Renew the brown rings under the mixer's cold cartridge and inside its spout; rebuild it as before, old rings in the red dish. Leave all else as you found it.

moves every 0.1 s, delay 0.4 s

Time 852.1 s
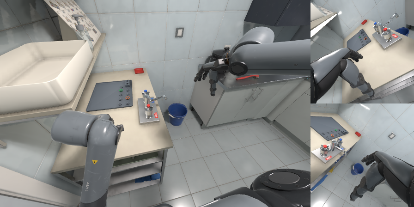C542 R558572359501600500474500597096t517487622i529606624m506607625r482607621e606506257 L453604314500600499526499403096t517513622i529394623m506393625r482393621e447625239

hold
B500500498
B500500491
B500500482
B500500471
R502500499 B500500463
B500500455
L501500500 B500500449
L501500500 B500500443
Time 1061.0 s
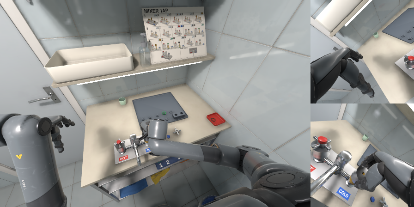C542 R489643339499600502460498592042t517516624i526574625m506574624r486543556e585607289 L408604312500600499526499403096t517513622i529394623m506393625r482393621e430624238

R500500502
R498500501
R498500500
R498500499
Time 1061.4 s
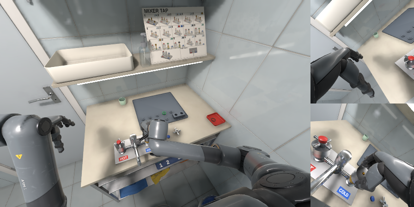C542 R490643339499600502460498592042t518516624i526574625m506574624r486543556e586606289 L408604312500600499526499403096t517513622i529394623m506393625r482393621e430624238

R499501498
R500501498
R501501498
R502501499
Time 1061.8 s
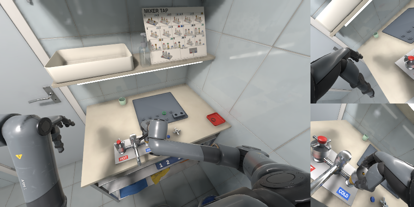C542 R489644339499600502460498592042t518516624i526574625m506574624r486543556e585607289 L408604312500600499526499403096t517513622i529394623m506393625r482393621e430624238

R501502500
hold
R500503500
hold
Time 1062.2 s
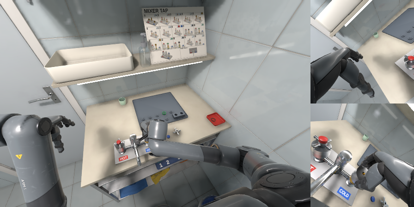C542 R489644338499600502460498592042t518516624i526574625m506574624r486543556e586607289 L408604312500600499526499403096t517513622i529394623m506393625r482393621e431624238

hold
R501500500
R501498500
hold
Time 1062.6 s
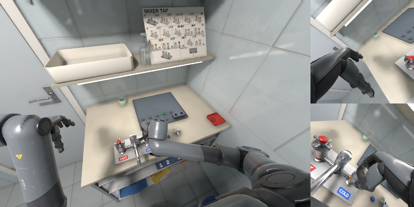C542 R489644339499600502460498592042t518516624i526574625m506574624r486543556e585607289 L408604312500600499526499403096t517513622i529394623m506393625r482393621e430624238

hold
R500499501
R499500502
R498500501
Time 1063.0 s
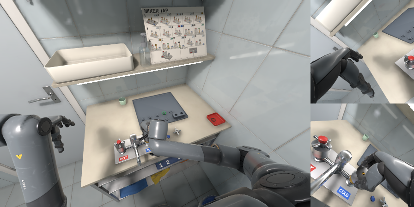C542 R489643338499600502460498592042t518516624i526574625m506574624r486543556e586607289 L408604312500600499526499403096t517513622i529394623m506393625r482393621e431624238

R498500499
R500500498
hold
R501500499
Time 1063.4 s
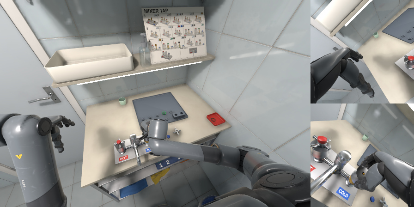C542 R489644339499600502460498592042t518516624i526574625m506574624r486543556e585607289 L408604312500600499526499403096t517513622i529394623m506393625r482393621e430624238

R502500499
R502500501t503539488m500481494
hold
R500501502
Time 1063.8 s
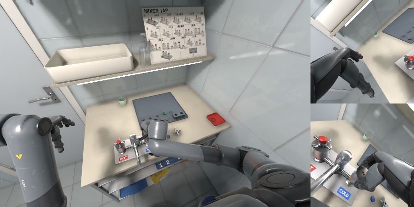C542 R489644338499600502460498592042t518516624i526574625m506574624r486543556e586607289 L408604312500600499526499403096t517513622i529394623m506393625r482393621e430624238

R499501501
R498500500
R498500499
R499500498
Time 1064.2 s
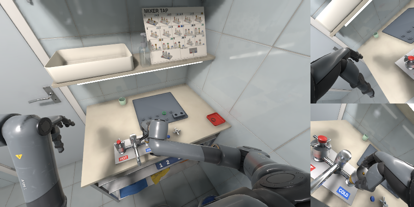C542 R489644339499600502460498592042t517516624i526574625m506575624r486543556e586607289 L408604312500600499526499403096t517513622i529394623m506393625r482393621e430624238

R500500498
R501501499e502497502
R501501501
R500501501
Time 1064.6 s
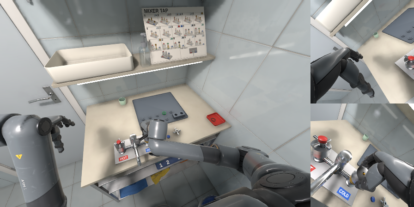C542 R489644339499600502460498592042t516516624i526574625m506575625r486543556e585607289 L408604312500600499526499403096t517513622i529394623m506393625r482393621e430624238

R500501500t506539488
hold
hold
hold
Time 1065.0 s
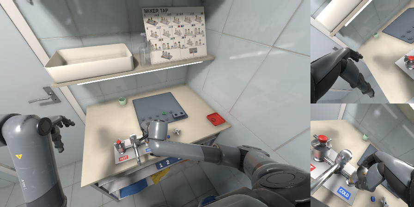C542 R489644339499600502460498592042t516516624i526574625m506575625r486543556e586606289 L408604312500600499526499403096t517513622i529394623m506393625r482393621e430624238

R500504500
R500508500
R500509500
R500508500
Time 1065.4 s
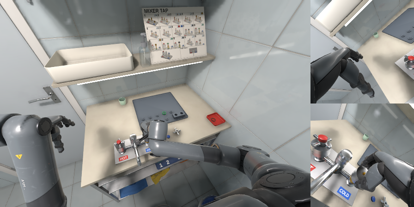C542 R489645339499600502460498592042t517516624i526574625m506574625r486543556e586606289 L408604312500600499526499403096t517513622i529394623m506393625r482393621e430624238

R500506500
R500505500
hold
hold
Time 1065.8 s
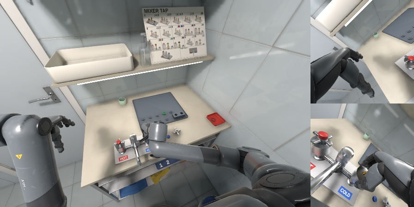C542 R489648339499600502460498592042t517516624i526574625m506574625r486543556e586607288 L408604312500600499526499403096t517513622i529394623m506393625r482393621e430624238

Rt503530492i499485496m500485495
Rt501511499i500495499m500495499
Rt500499500i500501500m500501500
Rt500499500i500501500m500501500
Rt500499500i500502500m500502500
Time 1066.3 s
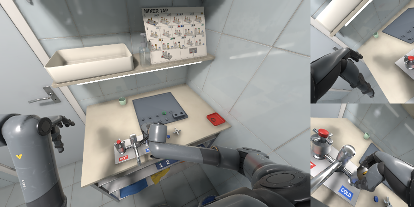C542 R489649339499600502460498592043t517515624i526575624m506575625r486543556e586607288 L408604312500600499526499403096t517513622i529394623m506393625r482393621e430624238

Rt500499500i500502500m500502500
Rt500495500i501505500m500505500r500499502
Rt500491499i501510500m500510500r500499505
Rt500493500i501509500r500499506
Rr500499505
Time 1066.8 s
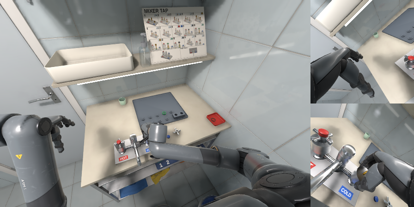C542 R489650339499600502460498592048t517513624i526577625m506577625r486543556e586607288 L408604312500600499526499403096t517513622i529394623m506393625r482393621e430624238

Rt500499500r500499505
Rt500501500r500499504
R500498500r500499503
R500489500
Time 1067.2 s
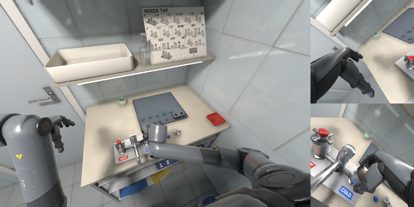C542 R489650339499600502460498592065t517505624i527587625m506587625r487541562e586607288 L408604312500600499526499403096t517513622i529394623m506393625r482393621e430624238

R500480500
R500474500
R500473499
R500476499
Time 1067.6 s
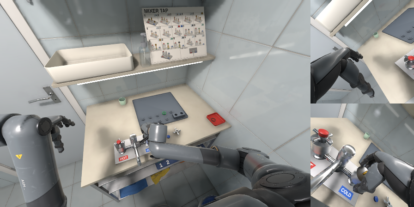C542 R489648339499600502460498592065t517506624i527587625m506587625r487540566e586607288 L408604312500600499526499403096t517513622i529394623m506393625r482393621e430624238

R500482500
R501490500
R500496500
hold
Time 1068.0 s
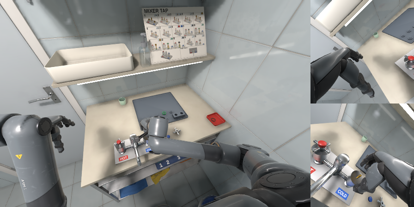C542 R489637339499600502460498592065t517506624i527587625m506587625r487540566e585605291 L408604312500600499526499403096t517513622i529394623m506393625r482393621e430624238

hold
hold
Rt500498500i500503500m500495499
Rt500492500i501509501m500481490
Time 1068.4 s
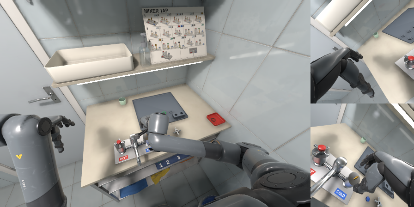C542 R489634339499600502460498592065t517506624i527587625m506587625r487540566e585605292 L408604312500600499526499403096t517513622i529394623m506393625r482393621e430624238

Rt500486499i501514500m500462471
Rt500484499i501514499m500465457
Rm500480464
Rm500494480
Rm500499493
hold
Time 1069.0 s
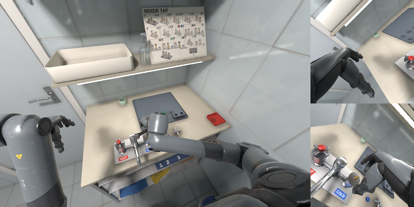C542 R489634339499600502460498592066t517495623i528600625m506556604r487540566e585605292 L408604312500600499526499403096t517513622i529394623m506393625r482393621e430624238

hold
hold
hold
hold
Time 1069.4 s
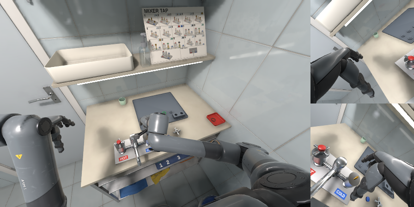C542 R489634339499600502460498592071t517487622i529605624m506544575r487540566e585605292 L408604312500600499526499403096t517513622i529394623m506393625r482393621e430624238

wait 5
R510500504500499500500t500508501i499493501e510493499
R520502509500497500500t500514501i499488501e521488496
R529509513500494500500t500516498i499486499e529484490
R536517516499490500500t500514492i499488494
R539522518499488500500t500514485i499487487
R540525519500488500500t500511487i499488486
R540525519500487500500t500510492i499490491
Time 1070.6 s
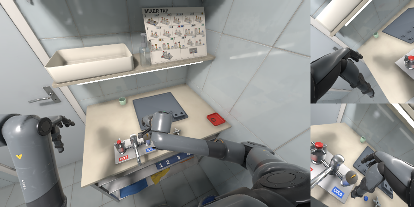C542 R495635341499600502457498590055t517498623i528595625m506544575r487540566e593600290 L408604312500600499526499403096t517513622i529394623m506393625r482393621e431624238

R540525518500487500500t500501500i500499500m500500499
R540525518500487500500t501511497i499490496m500500497r500501498
R539525518500487500500t500501499i500497498m500499500r500500501
R536522517500489500500t501510497i499489495m500499499r500500499
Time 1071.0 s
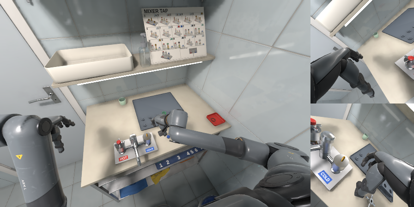C542 R512645349500600501441499581028t517516609i527577611m506544575r487540566e606590284 L408604312500600499526499403096t517513622i529394623m506393625r482393621e430624238

R532520515500491499500t500498501i500502501m500500501r500500501
R525518511500494499500
R518515508500497500500
R510509504
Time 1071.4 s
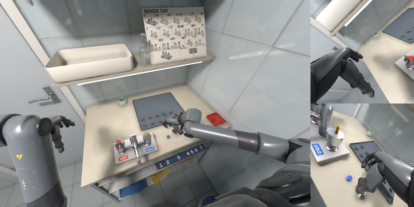C542 R530656357500600500427499568018t517522607i526570608m506544574r487540566e611580284 L408604312500600499526499403096t517513622i529394623m506393625r482393621e430624238

hold
hold
hold
hold
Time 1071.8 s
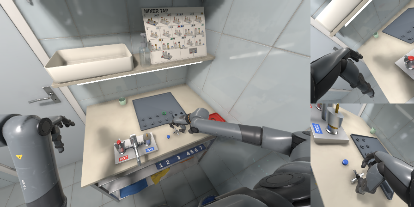C542 R540663361500600500422500562020t517521608i526572609m506544574r487540566e612577286 L408604312500600499526499403096t517513622i529394623m506393625r482393621e431624238

R503498495
R505496490
R506499489
R506503489
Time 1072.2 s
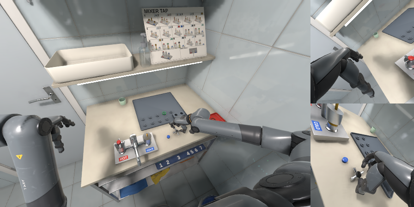C542 R540664361500600500422500562020t517521608i526572609m506544574r487540566e612577286 L408604312500600499526499403096t517513622i529394623m506393625r482393621e431624238

R503503493
R501502498
hold
R500500500
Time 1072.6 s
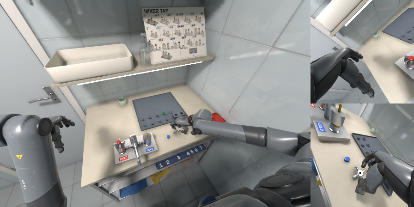C542 R542663357500600500422500562020t517521608i526572609m506544574r487540566e614575283 L408604312500600499526499403096t517513622i529394623m506393625r482393621e430624238

R500500500
R501504500
R501510500499499500500
R500512500
